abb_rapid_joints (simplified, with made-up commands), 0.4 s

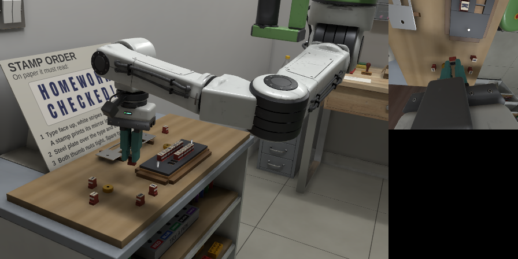R joints -92 80 84 97 -80 -96 71, 680 323 97, 1 1 -100, -96 -28 -1, 13. Torso joints 373. Base. Camera 184 1010 487, 42 -84 -35, -88 -47 7
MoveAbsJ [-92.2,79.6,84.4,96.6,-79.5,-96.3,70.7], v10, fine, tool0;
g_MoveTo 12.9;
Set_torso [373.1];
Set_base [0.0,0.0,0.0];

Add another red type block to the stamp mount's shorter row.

MoveAbsJ [-92.9,78.2,86.6,115.1,-80.5,-98.1,66.2], v300, fine, tool0;
g_MoveTo 0.0;
Set_base [0.1,0.0,0.0];
